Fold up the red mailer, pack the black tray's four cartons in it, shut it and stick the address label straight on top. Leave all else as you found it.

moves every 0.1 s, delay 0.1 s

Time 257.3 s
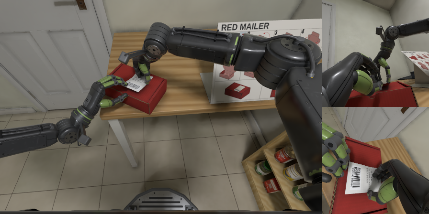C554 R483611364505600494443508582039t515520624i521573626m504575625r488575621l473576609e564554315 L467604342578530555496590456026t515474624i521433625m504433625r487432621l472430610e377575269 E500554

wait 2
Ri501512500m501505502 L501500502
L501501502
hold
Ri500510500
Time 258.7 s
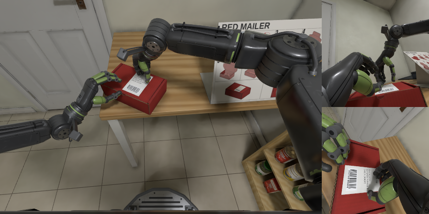C554 R483607363505600492445510583044t515520624i521581626m504579627r488575621l473576609e564551314 L460602344580530552495590456032t515477624i521429625m504429625r487429621l472427610e375571266 E500554

R490502476m500496498 L468487509500504500500i500497500r500497500
R495510487500500500500m500497499 L471487510501503500500t500505500i500495500m500496500r500495500l500496500
R498515494 L472488511500503500500r500497500
R500515498m500499500 L472488511500503500500t500505500i500495500m500495500r500495500l500496500
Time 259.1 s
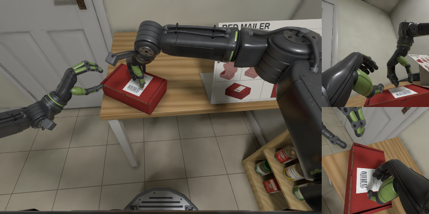C554 R479608354506599491446511583039t515520624i520575626m504575625r488575621l473576609e563550315 L445597348583530548492590457042t515482624i521424625m504424625r487424622l472422610e373565263 E500554

R501512499 L471488511500503500500r500497500
R502510499 L473489510
Ri501501500 L485493506500501500500
R502506498 L496497503
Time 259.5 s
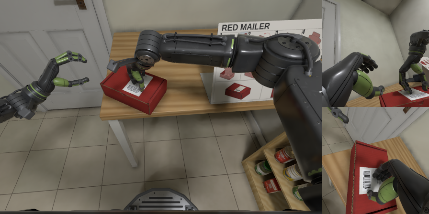C554 R478611355505600493445509583037t515520624i520572625m504573625r488575621l473576609e563553315 L432592353585530544490590457051t515486624i521420625m504419625r487420621l472418610e372563263 E500554

R502493498i501502500
R501478495e498485500
R495477485e497485500
R489489475e494491500 L501498497
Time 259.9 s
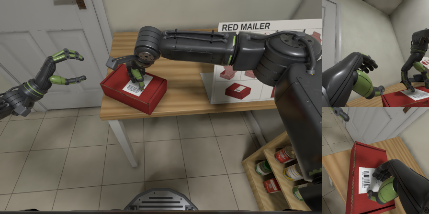C554 R478608353506599491446510583038t515520624i521574625m504574625r488575621l473576609e563550314 L431592354585530543490590457052t515486624i521420625m504419625r487420621l472418610e373563263 E500554

R490503478i500499500
R495511487
R499515495
R501514499
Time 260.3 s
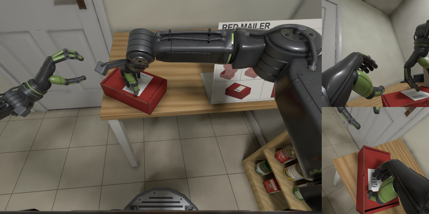C554 R475608346506599491446510583038t515520624i521574625m504574625r488575621l473576609e561549315 L431592354585530543490590457052t515487624i521420625m504419625r487420621l472418610e373562263 E500554

R501512499
R501509499
R501508498
R502506498i500502501m500502501
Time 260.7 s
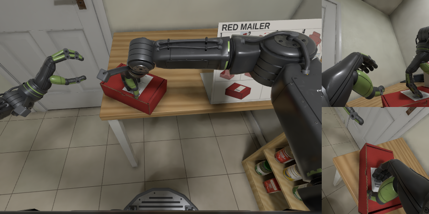C554 R474612346505600492445509583037t515520624i521572625m504572625r488575621l473576609e561551315 L431592354585530543490590457052t515487624i521420625m504419625r487420621l472418610e372563263 E500554

R502495498i500503501m501503501
R502483497499501499500t500497500i500506501m501506501r500502500l500502500
R503474497501503501500i500504500m500504500
R505473495503505502500t500495501i500504500m500504500r500504500l500504500
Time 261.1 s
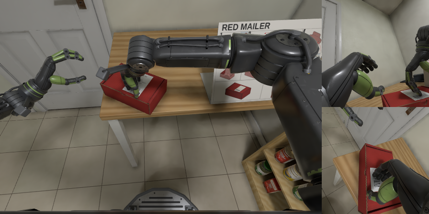C554 R474609345506599492446510584040t515520624i521575626m504575625r488575621l473576609e561550315 L431592354585530543490590457052t515487624i521420625m504419625r487420621l472418610e373563263 E500554

R509476493505506502500i500502500m500502500e509483498
R513478491505507502500t500496500i500503500m500503500r500504500l500505500
R517480488504507502500
R520482485504507502500t500496500i500504500m500504500r500504500l500504500
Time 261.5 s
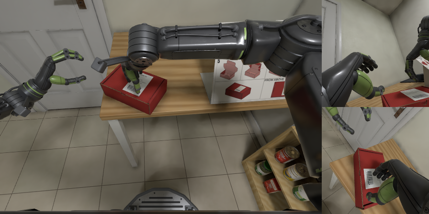C554 R478599343502600498454503589049t515515625i521579626m504579625r488579621l473581609e565543314 L431592354585530543490590457052t515487624i521420625m504419625r487420621l472418610e372562263 E500554

R524485482505507502500l500503500
R528488480505506502500t500495500i500504500m500504500r500505500l500504500
R531491478504506502500m500503500
R531495478504507502500
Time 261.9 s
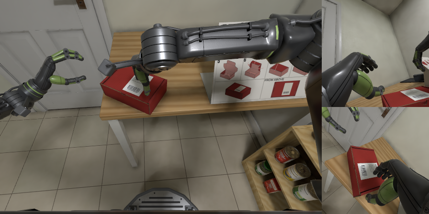C554 R488592336499600505463495593058t515510625i521583626m504583625r488584621l472587609e575539312 L431592354585530543490590457052t515487624i521420625m504419625r487420621l472418610e372562263 E500554

R520497486
R507499495
hold
hold
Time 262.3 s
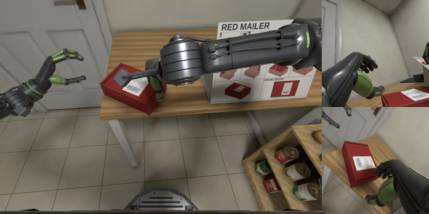C554 R496591331497600509469491595062t515508624i521585626m504585625r488586621l473588609e582539309 L431592354585530543490590457052t515487624i521420625m504419625r487420621l472418610e372563263 E500554

hold
hold
L502498498
R502499498 L502497497
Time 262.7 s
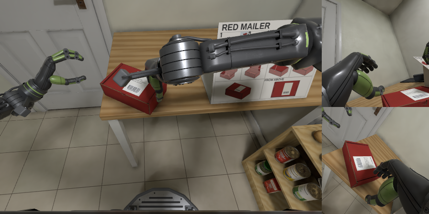C554 R496591331497600508469491595062t515508624i521585626m504585625r488586621l473588609e582539309 L431592354585530543490590457052t515487624i521420625m504419625r487420621l472418610e372563263 E500554

hold
R501499499
hold
hold
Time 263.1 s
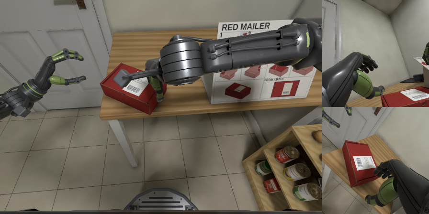C554 R496591331497600508469491595062t515508624i521585626m504585625r488586621l473588609e582539309 L431591353585530543490590457052t515487624i521420625m504419625r487420621l472418610e372562263 E500554

hold
hold
hold
hold
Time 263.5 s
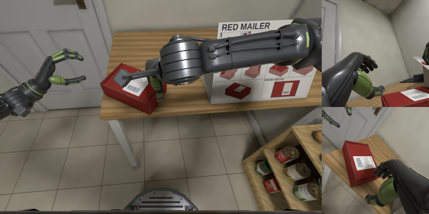C554 R496591331497600508469491595062t515508624i521585626m504585625r488586621l473588609e582539309 L431591353585530543490590457052t515487624i521420625m504419625r487420621l472418610e372562263 E500554

hold
hold
hold
hold
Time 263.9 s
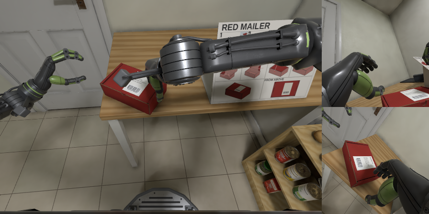C554 R496591331497600508469491595062t515508624i521585626m504585625r488586621l473588609e582539309 L431591353585530543490590457052t515487624i521420625m504419625r487420621l472418610e372562263 E500554

done
